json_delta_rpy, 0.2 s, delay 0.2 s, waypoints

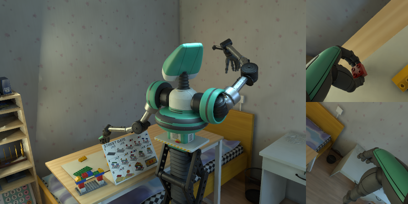R 528 -20 676, 0 0 -100, 100 0 0, 96, tips 15 -12 123, 21 106 124, 4 106 125, -13 107 122, -28 104 102. L -54 784 49, 1 -1 -100, -21 -98 1, 26, tips 15 -28 124, 23 -69 125, 7 -69 125, -10 -41 57, -22 -42 51. Base. Camera -1125 -858 971, 68 68 -27, 69 -72 -4

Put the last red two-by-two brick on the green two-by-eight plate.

{"right": {"position": {"x": 0.0, "y": -0.4, "z": 0.0}, "rotation": {"roll": 0.1, "pitch": -0.1, "yaw": 0.0}, "thumb": {"thumb_x": -0.1, "thumb_y": 0.0, "thumb_z": 0.0}}, "left": {"position": {"x": -89.5, "y": -64.2, "z": 78.3}, "rotation": {"roll": 0.0, "pitch": 0.1, "yaw": -0.4}, "grip": 0.11, "thumb": {"thumb_x": 2.7, "thumb_y": -27.6, "thumb_z": -10.3}, "index": {"index_x": -1.8, "index_y": 14.5, "index_z": -3.9}, "middle": {"middle_x": -0.8, "middle_y": 14.5, "middle_z": -5.7}, "ring": {"ring_x": -1.0, "ring_y": -0.9, "ring_z": -0.9}, "little": {"little_x": 0.4, "little_y": 0.4, "little_z": 0.6}}, "base": {"forward": 0.0, "left": -0.1, "turn_left": 0.0}}
